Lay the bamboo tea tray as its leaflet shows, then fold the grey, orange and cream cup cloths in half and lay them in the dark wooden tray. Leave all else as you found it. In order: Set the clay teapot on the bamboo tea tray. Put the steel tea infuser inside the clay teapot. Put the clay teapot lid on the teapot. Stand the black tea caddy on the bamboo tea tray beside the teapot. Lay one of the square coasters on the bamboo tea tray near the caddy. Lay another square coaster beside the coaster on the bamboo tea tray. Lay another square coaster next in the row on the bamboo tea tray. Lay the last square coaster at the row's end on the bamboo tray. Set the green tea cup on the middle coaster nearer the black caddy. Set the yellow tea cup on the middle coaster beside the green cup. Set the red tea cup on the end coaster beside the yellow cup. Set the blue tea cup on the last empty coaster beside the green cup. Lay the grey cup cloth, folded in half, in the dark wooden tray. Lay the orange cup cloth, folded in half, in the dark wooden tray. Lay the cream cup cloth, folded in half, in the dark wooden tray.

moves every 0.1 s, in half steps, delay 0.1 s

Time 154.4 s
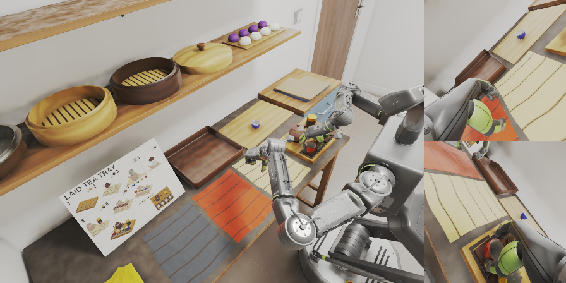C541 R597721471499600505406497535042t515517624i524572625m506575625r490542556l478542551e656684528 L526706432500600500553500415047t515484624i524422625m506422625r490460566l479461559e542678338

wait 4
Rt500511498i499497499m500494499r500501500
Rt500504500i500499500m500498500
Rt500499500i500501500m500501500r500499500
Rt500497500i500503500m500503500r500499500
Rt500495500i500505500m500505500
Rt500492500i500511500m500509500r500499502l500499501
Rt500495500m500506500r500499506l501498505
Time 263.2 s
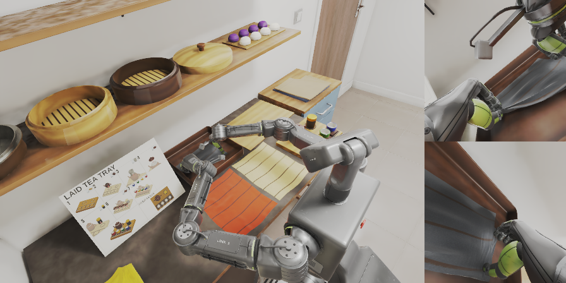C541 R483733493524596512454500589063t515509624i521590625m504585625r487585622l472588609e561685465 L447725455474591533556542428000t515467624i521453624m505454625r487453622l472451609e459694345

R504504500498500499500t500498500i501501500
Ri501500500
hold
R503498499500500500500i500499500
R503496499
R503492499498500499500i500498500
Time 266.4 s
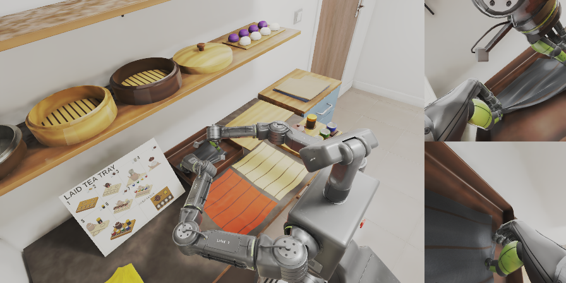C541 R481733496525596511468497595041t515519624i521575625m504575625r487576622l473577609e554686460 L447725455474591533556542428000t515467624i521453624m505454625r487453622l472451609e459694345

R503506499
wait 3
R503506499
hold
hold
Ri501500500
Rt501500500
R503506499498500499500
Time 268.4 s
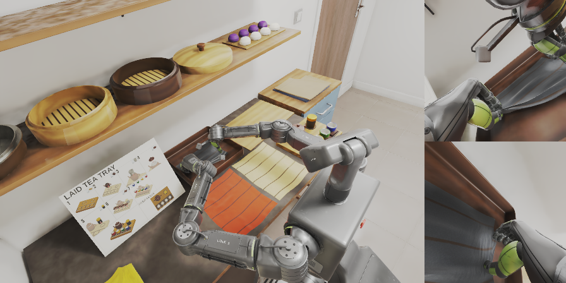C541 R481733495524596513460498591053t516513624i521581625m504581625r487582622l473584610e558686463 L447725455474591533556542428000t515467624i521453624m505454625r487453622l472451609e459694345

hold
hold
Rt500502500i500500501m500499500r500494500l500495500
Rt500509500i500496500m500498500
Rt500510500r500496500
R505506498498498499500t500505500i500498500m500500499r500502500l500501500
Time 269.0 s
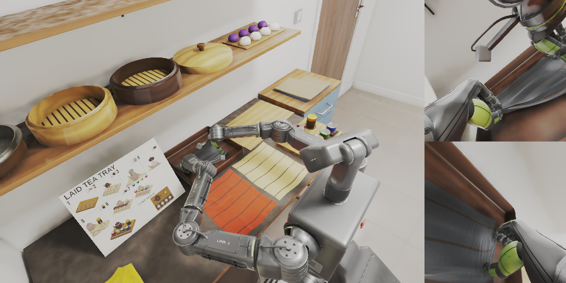C541 R481733495524596513459498591054t515512625i521581626m504580625r487577622l473580610e558686463 L447725455474591533556542428000t515467624i521453624m505454625r487453622l472451609e459694345

R507506495498494499500t501496500i500503500m500504500r500507500l500507500
R508506493498494499500t501492500i500504500m500506500r500509500l500508500
R509506496498494499500t500489500i500506500m500506501r500508500
R509506496t501490500i501505500m500504500
R507506495501496498500t501489499i501507500m500504500r500505500l500505499
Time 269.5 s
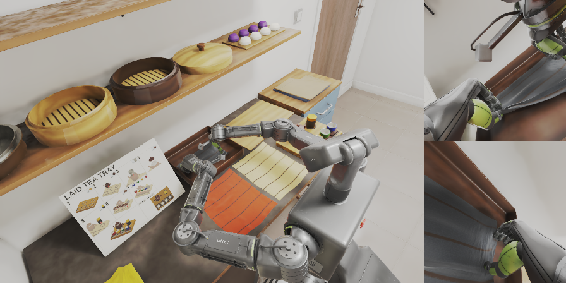C541 R482733494523596513455498589058t515512625i521584625m504585625r487585622l472587610e560686464 L447725455474591533556542428000t515467624i521453624m505454625r487453622l472451609e459694345

R507506495501494498500t501490499i501507500
R506506497498494499500t501490499i501509500m500504500r500504500l500504499
R506506497498496499500t501492499i501508499l500502499
R506506497t501495500i501507499
R505506498498498499500t500498500
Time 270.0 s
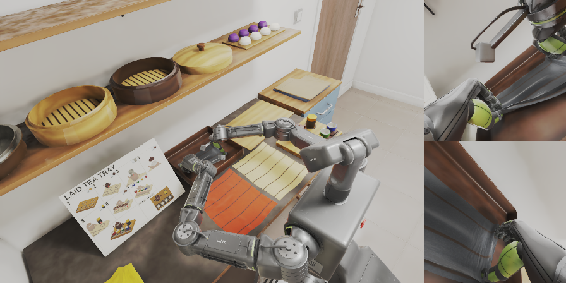C541 R483733493523596515452498588077t515498624i521591626m504590625r487591622l472592608e562687466 L447725455474591533556542428000t515467624i521453624m505454625r487453622l472451609e459694345

Rt500500501
Rt500504501i501499500m500499500r500494500l500498500
Rt500511501i500495501m500498500
Rt500517501i500491501m500496500
Rt501517501i500491501l499502499
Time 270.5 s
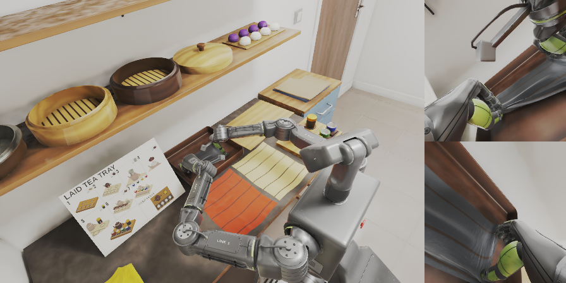C541 R483733493523596515451498587077t515499624i521592625m504590625r487587622l474586610e562687466 L447725455474591533556542428000t515467624i521453624m505454625r487453622l472451609e459694345

Rt501511500i500492500m500497500r500498500l499501499
Ri500494500m500497500r500497500l499500499
Rt501502500m500497500r500496500l499499499
Rt501502500i501494500m500496500r500494500l499498498
Rl499498498
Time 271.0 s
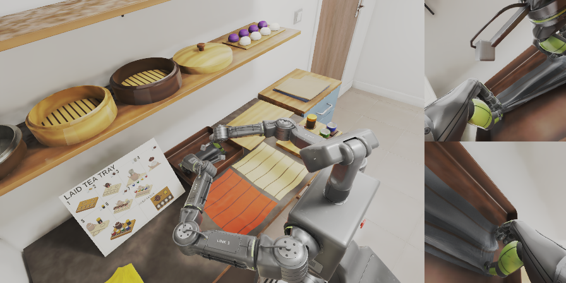C541 R483733493523596514451499587058t514512625i520586626m504585625r487583622l474581611e562686466 L447725455474591533556542428000t515467624i521453624m505454625r487453622l472451609e459694345

R505506498t501499500i501497500m500499500r500499500l500498499
R506506497501498498500t501497500i501500500m500502500r500504500l499507500
Rt500487500i500511500m500512500r500516500l499517497
R506508497500496500500t500494500i500503500m500504500r500507500l500508499
R506508497t501486499i500512500m500510500r500512499l500510496
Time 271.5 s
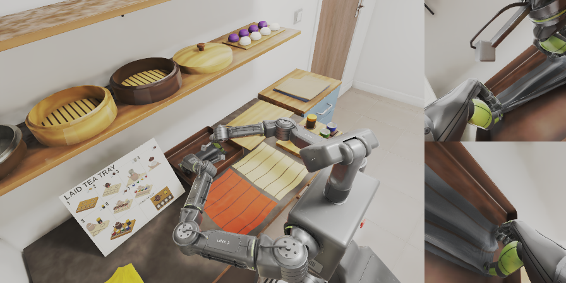C541 R484733493523596515450498587061t515510625i521586626m504586626r487585622l472588610e563686466 L447725455474591533556542428000t515467624i521453624m505454625r487453622l472451609e459694345

Rt501488499i500510499
Rt501487499i501510499
Rt501490499i501507499
R505504498t502493498r500501500
R505502498t501499500i500499500r500495500l500499501
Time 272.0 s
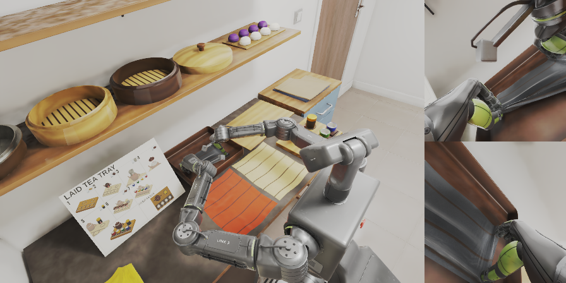C541 R484733492523596515449498586086t514496625i521598625m504596626r487597621l473594607e564687467 L447725455474591533556542428000t515467624i521453624m505454625r487453622l472451609e459694345

R505496498t501508501i500494501m500498500
R505490498500498500500t500512502i500492501m500497500
R506484501t500509501i500495501m500498500r500500501l500501500
R505476503t500499500i500501500m500502500r500504500l500504498
R503472499t500491499i500506500m500505500r500507500l500505498
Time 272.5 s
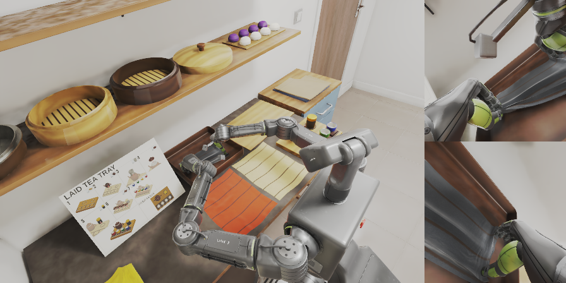C541 R485731493523596515448499586074t515504626i521593626m504594626r487592622l473593608e565686468 L447725455474591533556542428000t515467624i521453624m505454625r487453622l472451609e459694345

R501470498t500490499i500506499m500505500r500506500l499506497
R501470498t500494499r500504500l499505498
R501470498t500497499r500502500
R501474498i500501500l500503499
R503478499
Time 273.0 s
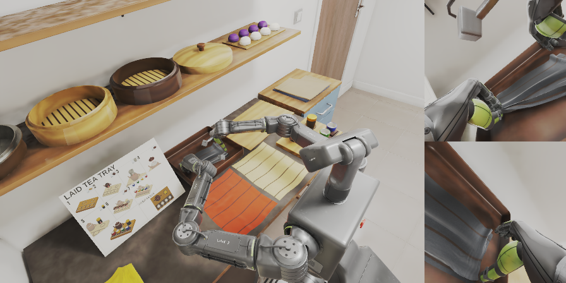C541 R485724493523596515448499586089t515495625i521599625m504599626r487600622l472598605e565683468 L447725455474591533556542428000t515467624i521453624m505454625r487453622l472451609e459694345

R503486499
hold
hold
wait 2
L504500498
R501498498 L506504497498500499500
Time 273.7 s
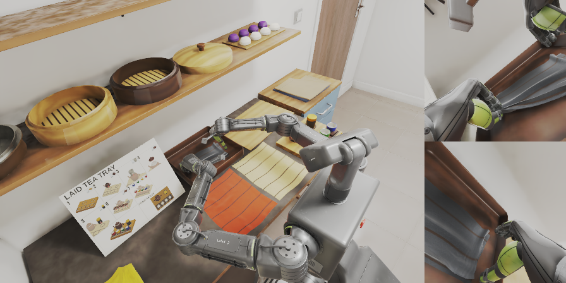C541 R485721493523596515448499586091t515494624i521600626m504599626r487600622l473599605e565681468 L447725455474591533556542428000t515467624i521453624m505454625r487453622l472451609e459694345

L510508494498500496500
L513510494496500495500
L514512492
L514512492497500498500
L511508493495500497500
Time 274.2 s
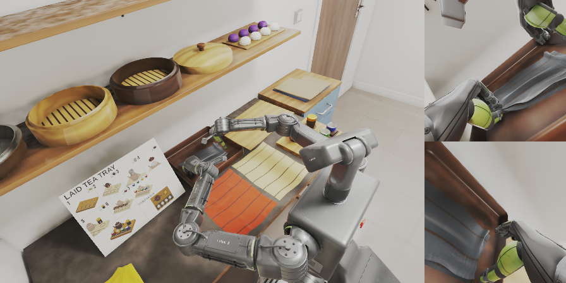C541 R485721493523596515448499586091t515494624i521600626m504599626r487600622l473599605e564681468 L450729453476592530557538427000t515467624i521453624m505454625r487453622l472451609e459695345

L507504495
L505502498499500497500
hold
hold
L501496498498500499500m500503499
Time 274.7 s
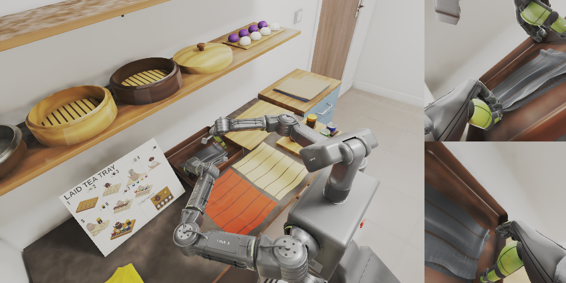C541 R485721493523596515448499586091t515494624i521600626m504599626r487600622l473599605e564681468 L452730452478593528558536427000t515467624i521453624m505454625r487453622l472451609e459695345

L504496498497500498500t501493498i500499500m499496500r499494501l499494501
L504496498497500498500t500504500i501485503m499487501r500486501l498485501
L504494498496500495500t500511500i500478501m499478500r499477500l500478500
L504494498492500493500t500514501i500478500m500482500r500483499
L504494498492500493500i500486499m500485500r501491499l501491499
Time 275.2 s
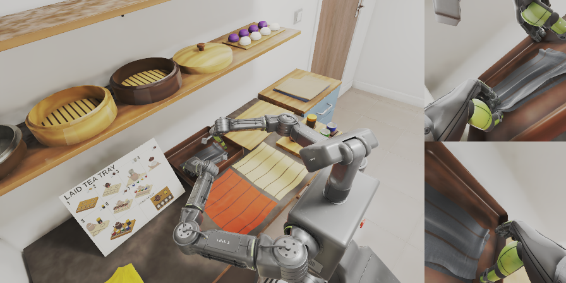C541 R485721493523596515448499586091t515494624i521600626m504599626r487600622l473599605e564681468 L452730452481595525559531425021t515473624i521437626m504438625r487435622l471433610e459694345

L504494498492502493500r501494499l501494499
L505492496492500493500t500501500
L503492495494500494500
L502492497494500494500
L502490497
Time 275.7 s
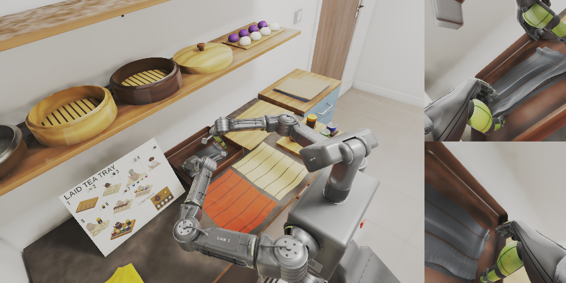C541 R485721493523596515448499586091t515494624i521600626m504599626r487600622l473599605e564681468 L453729451487598518560522423038t515480624i521427626m504427625r488427621l472424609e459691347

L504488498
L504482498
L502474497
L502468497
L504466498e499478502
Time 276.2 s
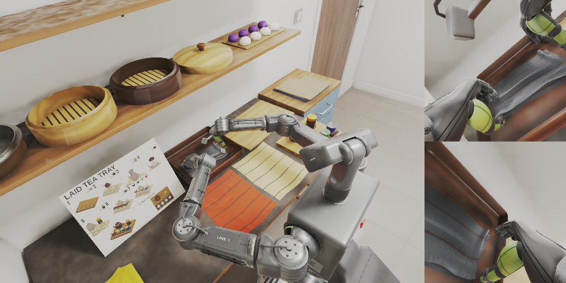C541 R485721493523596515448499586091t515494624i521600626m504599626r487600622l473599605e564681468 L453724451488598517560521423037t515480624i521427626m504427625r488427621l472424609e459689347

L504466498
L502466497
L502472497
L501478498
hold
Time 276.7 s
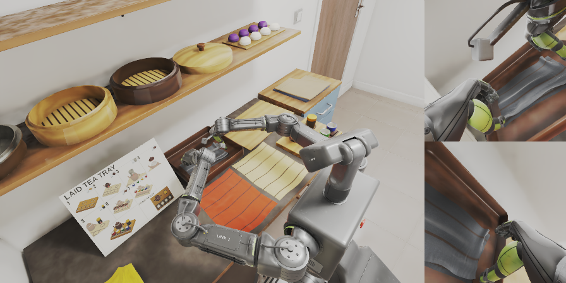C541 R485721493523596515448499586091t515494624i521600626m504599626r487600622l473599605e564681468 L454716450488598517560521423037t515480624i521427626m504427625r488427621l472424609e459684347

L503496499
hold
hold
R506492494499498502500t500507500i500495500m500495500r500495500l500495502 L504498493t500499500i500501500r500503500l500503500
R509486489498496503500t500513500i500489500m500489500r500489500l500489504 L505498487t500494499i500503499m500501499
R513480485497496505500t500512500i500489500m500489500r500489500l500488503 L507498479498500499500t500497500i500503500m500503500
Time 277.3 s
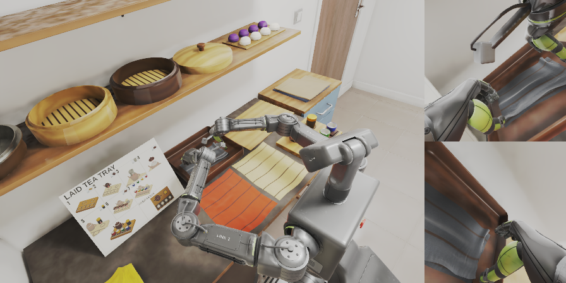C541 R485721492522596515448499585088t515495624i521598626m504598626r487599622l473597606e565681468 L454715450488598517560521423037t515479624i521427626m504427625r488427621l472425609e459684347

R518476480496494507500t500511500i500490500m500488500r500489500l499488501 L512498475t500495500i500502500m500501500
R522472473497490510500t500512500i500489500m500488500r500488500e535492520 L515496469498500499500t501492499i500504500m500502500
R525472464496490511500t500511500i500490500m500488500r500488500l499496498e539488520 L515496465497500498500t500498500i500501500m500501500
R529478452494490510500t500510500i500489500m500487500r500488500l500493499e534494517 L516496459498500496500t500503500i500499500
R532488444493490508500t500509500i500495500m500494500r500495500l500496500 L519498451498500496500
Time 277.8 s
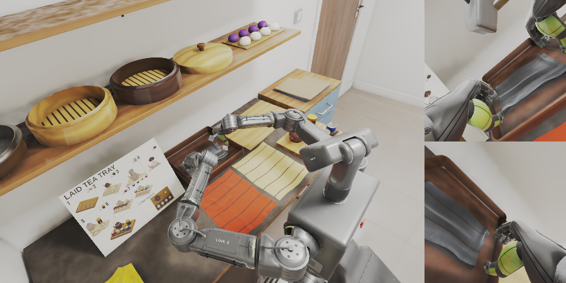C541 R489715486513598514442497581049t515515625i521580626m504579626r487580622l472579610e573679473 L457715443489598515561519423025t516471624i521432625m504430625r488429621l472427609e457684342

R532492435495492509500t500502500i500494500m500495500r500494500l500495500 L522496446496500495500
R535498430495492509500t500503500i500495500l500498500 L524498442495502497500e491494458
R536502428495492509500i500497499m500498499 L526498439495502497500e493490455
R533502429495492509500t500508499i500495499m500497499 L527498437496500495500
R533500429493490508500t500502500i500499500m500500499 L526500439496500495500
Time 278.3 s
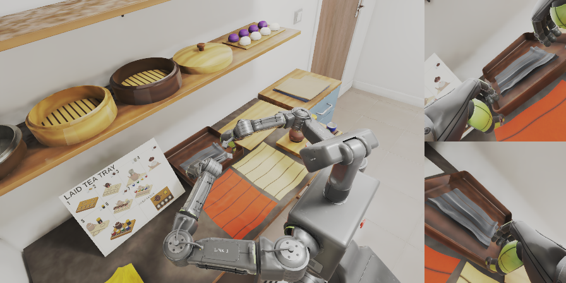C541 R498714468503599510436494576033t515522625i521570626m504570625r487570622l472572609e582681476 L463715427492599512561514422031t515476624i521430625m504430625r488429621l472427609e455683330

R534502427493490508500m500501500 L526502439496500495500
R535508430496492507500 L526510439495500497500
R532512431496492507500i500501500 L526516439493502496500
R531518430495494504500t500499500e496510500 L525520443
R527524432495496502500 L525524448496500495500
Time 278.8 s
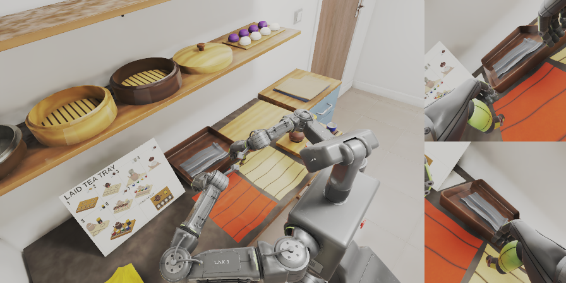C541 R506716449494600506430492571030t515524625i521569626m504570625r487570622l472572609e585685477 L470718410496600508561509421031t515476624i521430625m504430625r488429621l472427609e454684317

R524528438495498497500 L522526453496500495500
R520530445496500495500 L518526460495500497500
R518530453496500495500e475500491 L515524465497500498500
R515528461496500495500e481490494 L515520469497500498500
R513522466e482492495 L514518476
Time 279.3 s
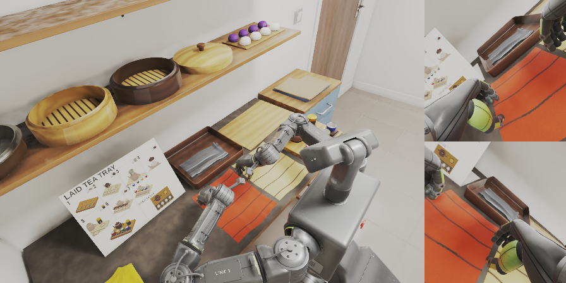C541 R512724432495600502429495570031t515524625i521570625m504570625r487570622l472572609e578688475 L475725398499600505561504421031t515476624i521430625m504430625r488429621l472427609e455687307

R511518472497500498500e485492494 L512514479499500497500
R509512480e490486497 L508508486
R506510485e492486498 L509508489498500499500
R504502493
hold
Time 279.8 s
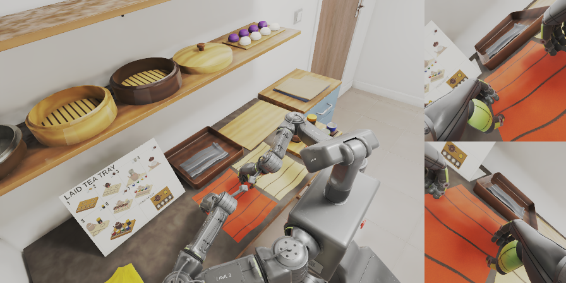C541 R514729425496600500429498570031t515524625i521570625m504570625r487570622l472572609e574684473 L477729393501600503561502421031t515476624i521430625m504430625r488429621l472427609e456688303

hold
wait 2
R502500501
R503500502
hold
hold
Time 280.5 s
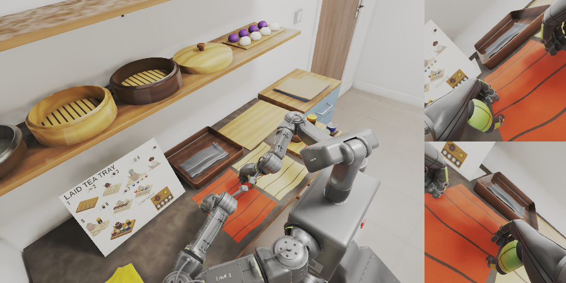C541 R514729425497600500429498570031t515524625i521570625m504570625r487570622l472572609e575684473 L477729393501600503561502421031t515476624i521430625m504430625r488429621l472427609e456688303

hold
R503502499 L502502501
R503510499 L502508501
R500514500 L503514499
R500514500 L503516499
R503514499 L503514499
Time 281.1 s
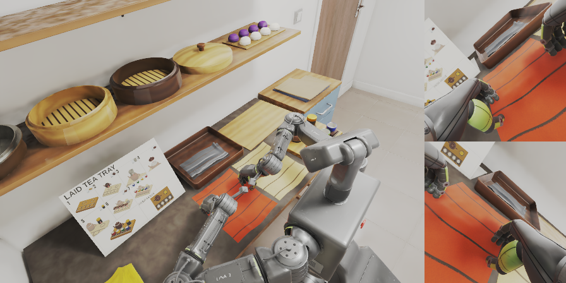C541 R514732425497600500429498570031t515524625i521570625m504570625r487570622l472572609e575686473 L477732393501600503561502421031t515476624i521430625m504430625r488429621l472427609e456689303

R503514499 L503514499
R502512501500500500500 L503512499
R503508499 L503508499
R502510501
R502508501 L502508501t500498500i500502500r500505500l500506500
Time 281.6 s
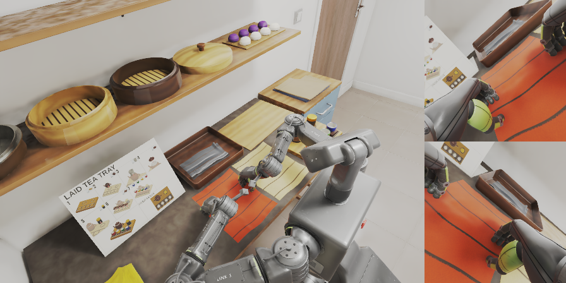C541 R514734425496600500429498570031t515524624i521570625m504570625r487570622l472572609e575688473 L477734393500600504561503421031t515476624i521430625m504430625r488430621l472427609e457691303

R502506501 Lt501493499i500504499m500502500
Rm500499501 L502506501t501488498i500507499m500503500
Lr500502500
Lt501493499m500503500r500502500l500501500
Lt500499500m500503500r500503500l500503500
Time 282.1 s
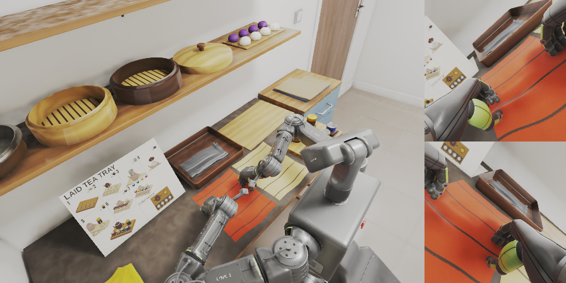C541 R514734425497600500429498570031t515523624i521570625m504569625r487570622l472572609e575688473 L477734393500600504561503421017t516466622i521437624m504432624r488435621l472433609e456691303

L504504498t499503501i500499500r500503500
Lt499504501l501503500
Rm500501500 Lt499504501r500502500
Lt500504501i500499501
Li500499501
Lt500504501
hold
